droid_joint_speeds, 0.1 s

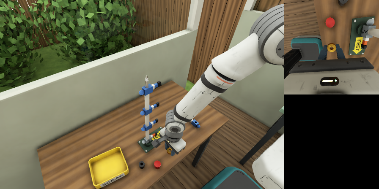R joints -47 50 107 0 23 133, 407 370 75, 0 -1 -100, 100 8 0, 29. Torso joints 529. Camera 174 643 751, 64 -37 -68, -52 -85 -3

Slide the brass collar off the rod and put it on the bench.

[-0.01, 0.26, -0.11, -0.01, -0.15, 0.02, 1.00, 0.001]
